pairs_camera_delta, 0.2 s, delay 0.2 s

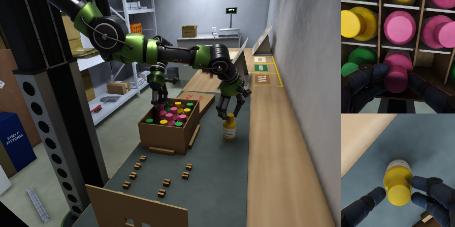R 229 6 800, 7 89 45, -86 28 -43, 31, tips 0 -24 145, 12 24 146, -12 23 146. L -45 -32 878, 7 88 47, -32 47 -82, 19, tips 0 18 145, 12 -19 146, -12 -18 146. Base. Camera 496, -7 -89 -45

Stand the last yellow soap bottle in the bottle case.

R: position x=+0 y=+0 z=+0 grip=+1 thumb thumb_x=+0 thumb_y=+0 thumb_z=+0 index index_x=+0 index_y=+0 index_z=+0 middle middle_x=+0 middle_y=+0 middle_z=+0 | L: position x=+1 y=+10 z=+5 rotation rx=-0.1 ry=+0.1 rz=-0.1 grip=-15 thumb thumb_x=+0 thumb_y=-14 thumb_z=-5 index index_x=+0 index_y=+12 index_z=-4 middle middle_x=+0 middle_y=+12 middle_z=-4
